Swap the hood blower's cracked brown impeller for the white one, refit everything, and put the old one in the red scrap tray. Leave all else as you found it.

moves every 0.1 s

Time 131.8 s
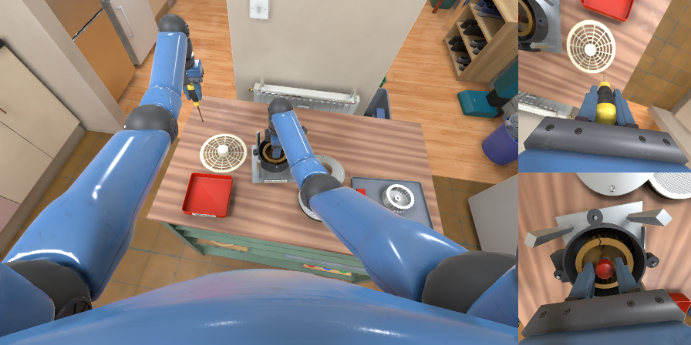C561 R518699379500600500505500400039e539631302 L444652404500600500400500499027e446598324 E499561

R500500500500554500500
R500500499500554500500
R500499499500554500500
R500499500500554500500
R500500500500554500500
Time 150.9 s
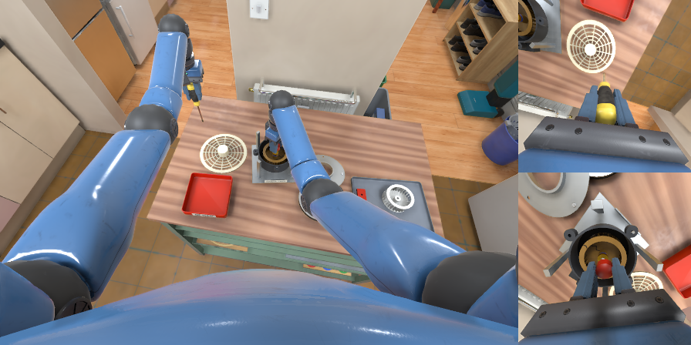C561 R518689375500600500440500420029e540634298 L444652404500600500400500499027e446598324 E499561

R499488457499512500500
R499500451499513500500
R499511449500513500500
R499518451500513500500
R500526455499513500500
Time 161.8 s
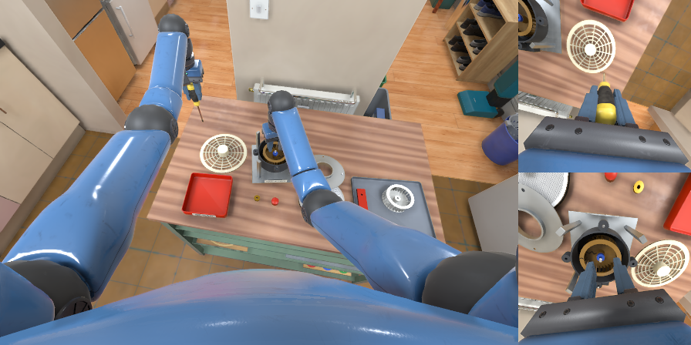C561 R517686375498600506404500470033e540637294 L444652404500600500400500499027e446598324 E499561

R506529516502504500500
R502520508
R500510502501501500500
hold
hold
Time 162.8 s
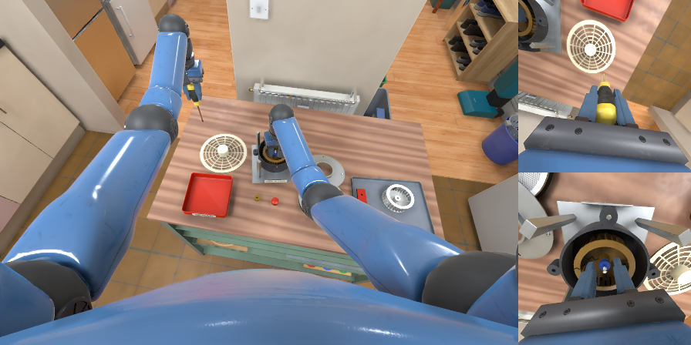C561 R518702379498600507404500473033e540634297 L444652404500600500400500499027e446598324 E499561

R500518500
R500515499
R500508499
hold
hold
R500500499500500501494
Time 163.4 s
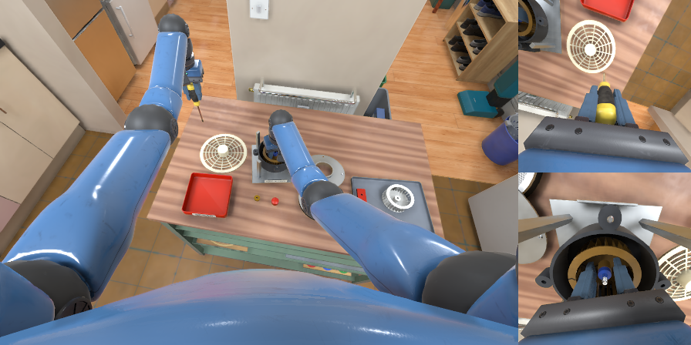C561 R518707379498600507404500473033e540634299 L444652404500600500400500499027e446598324 E499561

hold
hold
hold
R500500500500500500494
hold
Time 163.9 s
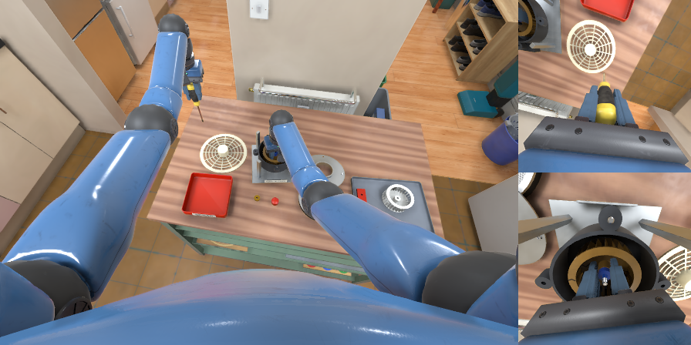C561 R518707379497600507404499473023e540634298 L444652404500600500400500499027e446598324 E499561

R500499500501500500494
hold
R500499499500500500500
hold
R500499500500500500494
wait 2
R500494500
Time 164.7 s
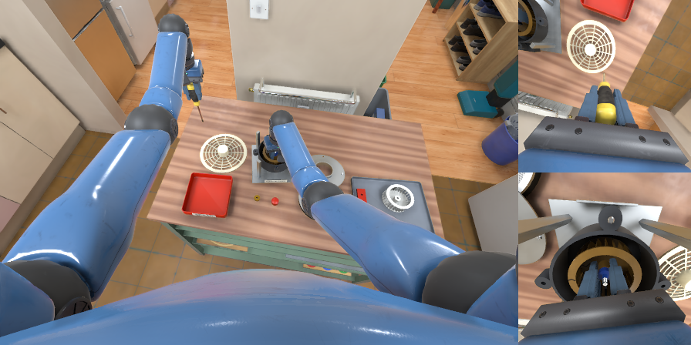C561 R518708379497600508404500473021e540634298 L444652404500600500400500499027e446598324 E499561

R500489499
R500484500
R499481501
R499485500
hold
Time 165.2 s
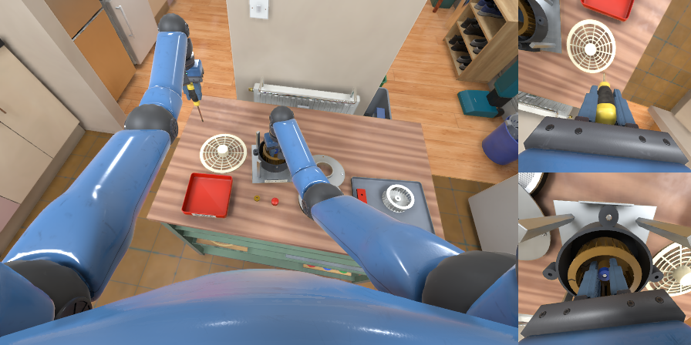C561 R518703379497600508404500473021e540634297 L444652404500600500400500499027e446598324 E499561

hold
R500499499
R500497499
R500490499
R500481499
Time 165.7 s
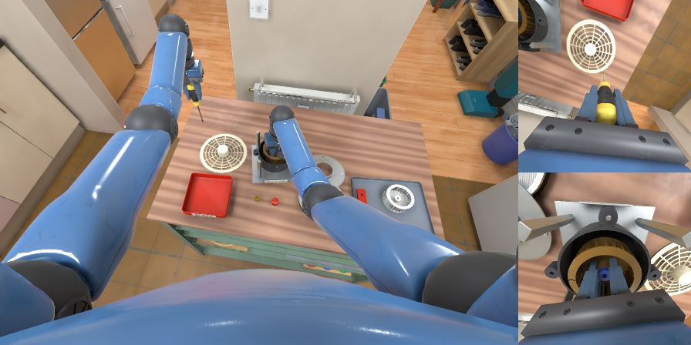C561 R518701378497600508404500473021e540635297 L444652404500600500400500499027e446598323 E499561

R500476499
R499474498
R496464497500497500500
R491455495500494500500
R480466486499493499500
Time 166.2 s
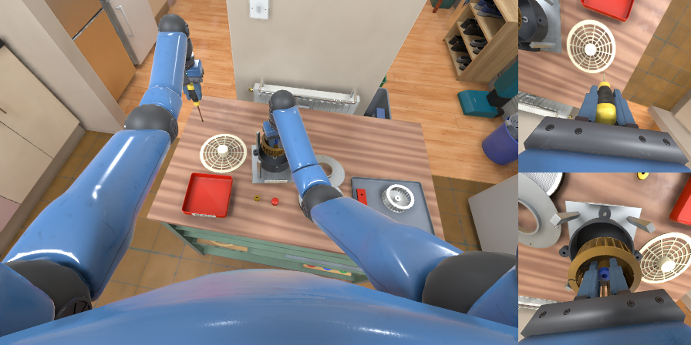C561 R516684378497600508405500469021e539635296 L444652404500600500400500499027e446598324 E499561

R468476479499492499500
R460487475500491500500
R457497474500491500500
R456506474499491500500
R456511474499491501500
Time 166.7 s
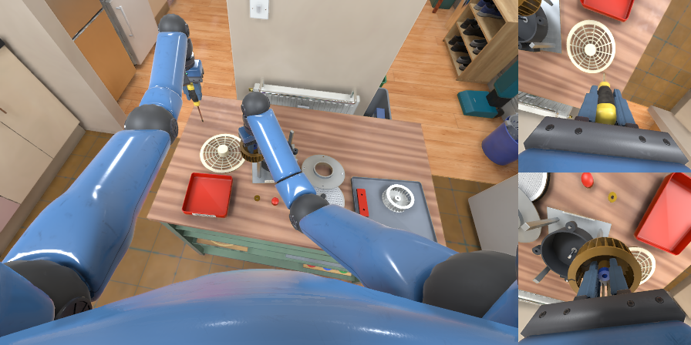C561 R495679365497600507411500454021e531637291 L444652404500600500400500499027e446598324 E499561

R457515474500492501500
R458518474500492500500
R460521475500491500500
R460522477500491501500
R461525477500491501500
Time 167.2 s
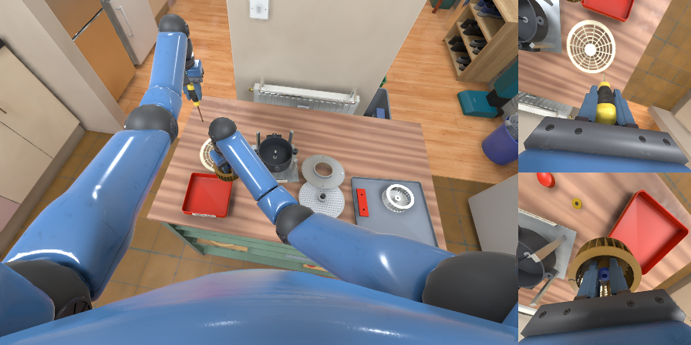C561 R471690351495600506420500440021e523638284 L444652404500600500400500499027e446598324 E499561

R462527478500491500500
R465530478500491500500
R468529480500492501500
R476525485500494501500
R484518491500496501500
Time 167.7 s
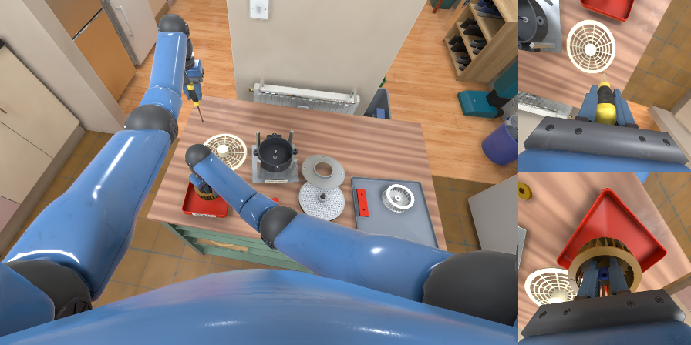C561 R453705340495600505430500428021e513634282 L444652404500600500400500499027e446598324 E499561

R493509496
hold
R501499500
hold
R500501500
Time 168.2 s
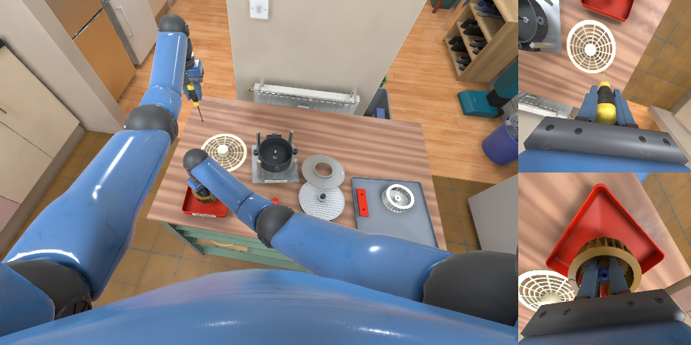C561 R451708339494600505431499427021e512633282 L444652404500600500400500499027e446598324 E499561

R500508499501499500500
R501515499
R501518499
R500517500
R500516500
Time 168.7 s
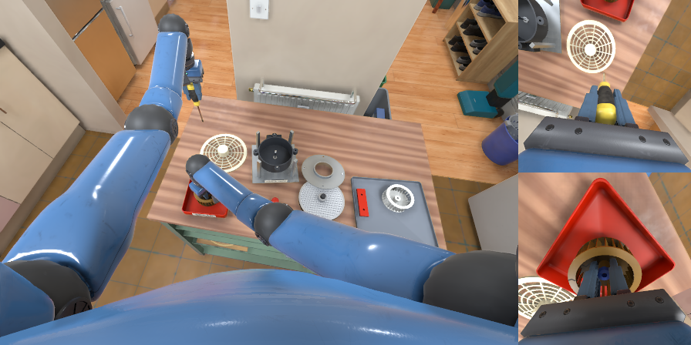C561 R451716339494600506432500427021e510631284 L444652404500600500400500499027e446598324 E499561

R500514499
R500507499
R500502499
hold
hold
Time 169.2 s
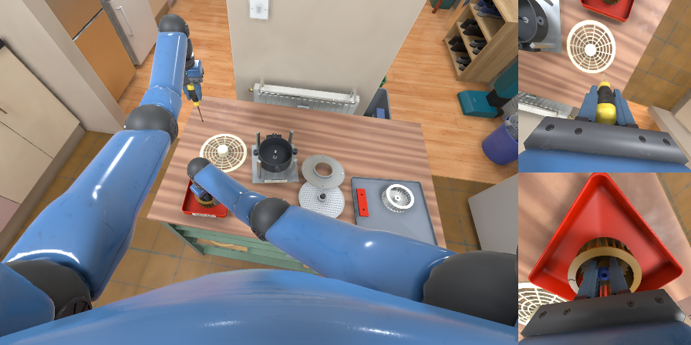C561 R451719339494600506432500427021e509629286 L444652404500600500400500499027e446598324 E499561

R500501499500500499513
R500500499
hold
hold
hold
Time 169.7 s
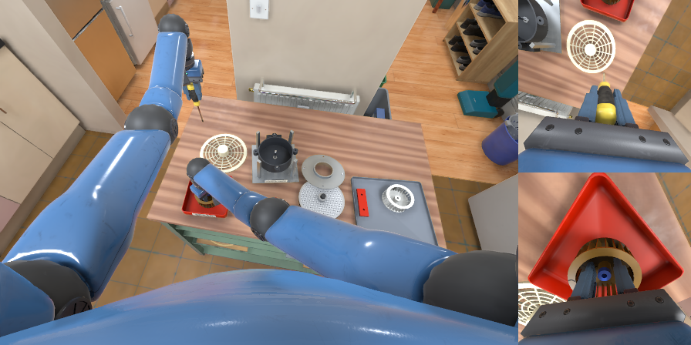C561 R451719339494600506432500427034e509629285 L444652404500600500400500499027e446598324 E499561

hold
hold
hold
R500486500
R501473500
R505470499500502500500
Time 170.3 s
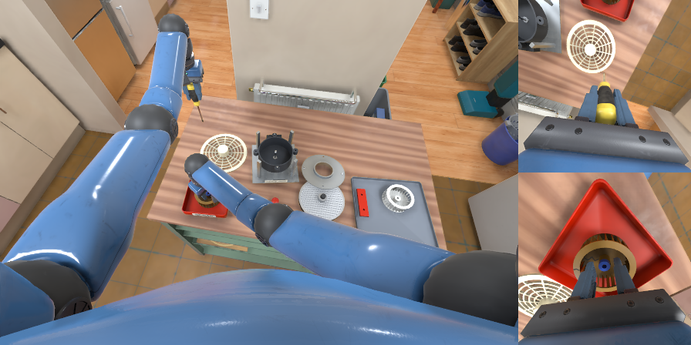C561 R452711339494600506432501427034e511632283 L444652404500600500400500499027e446598324 E499561

R511471499499504500500
R526476499499507500500
R543483499499511500500
R552490498499513499500
R555494498499513499500
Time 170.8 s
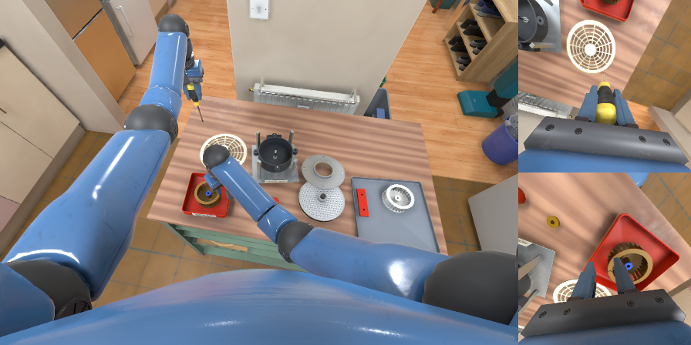C561 R468702339495600506421500438034e525643276 L444652404500600500400500499027e446598324 E499561

R556496498500513499500
R555498498500513499500
R555499498499513499500
R555499499499513499500
R555499499499513499500
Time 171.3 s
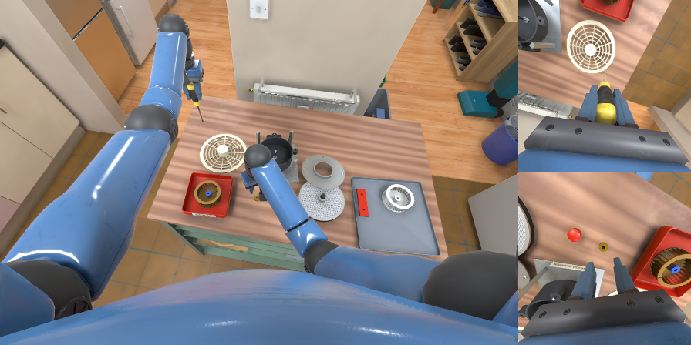C561 R502700338497600506408500462034e541650266 L444652404500600500400500499027e446598324 E499561

R555500498499513499500
R555501498499513499500
R554501499499512499500
R554501498499512499500
R554501498500513499500
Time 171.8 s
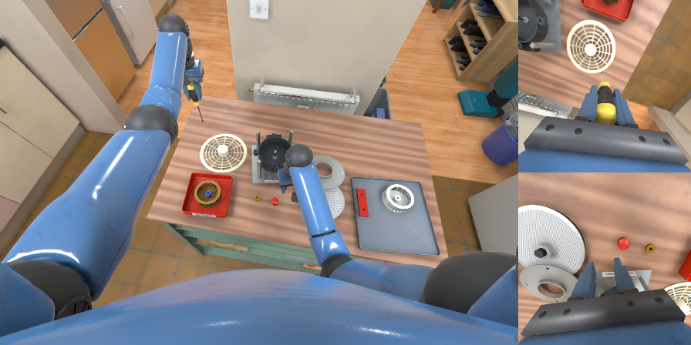C561 R529700337499600504402500483034e551653259 L444652404500600500400500499027e446598324 E499561

R554501499500513500500
R554501499499513500500
R554502498499513499500
R554502499499513499500
R554502499500513499500
